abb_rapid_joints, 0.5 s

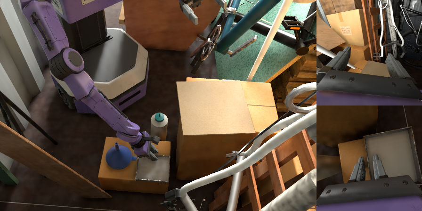R joints 59 12 54 37 -36 -17 135, 597 -132 160, 36 35 -86, 70 -71 0, 24. L joints 145 48 38 138 -12 67 86, 546 128 744, 97 -24 -7, -25 -93 -28, 94. Torso joints 331. Camera 1017 -520 1289, -43 41 -80, 66 75 3
T_ROB_R: MoveAbsJ [59.3,12.3,54.3,36.8,-35.6,-17.0,135.4], vmax, fine, tool0;
T_ROB_R: g_MoveTo 24.2;
T_ROB_L: MoveAbsJ [144.5,47.8,38.2,137.6,-12.1,66.9,85.5], vmax, fine, tool0;
T_ROB_L: g_MoveTo 94.0;
Set_torso [331.5];

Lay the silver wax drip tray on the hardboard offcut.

T_ROB_R: MoveAbsJ [60.4,12.8,53.1,38.7,-35.8,-16.2,136.4], vmax, fine, tool0;
T_ROB_R: g_MoveTo 24.0;
T_ROB_L: MoveAbsJ [144.6,47.8,38.2,137.6,-12.0,66.9,85.5], vmax, fine, tool0;
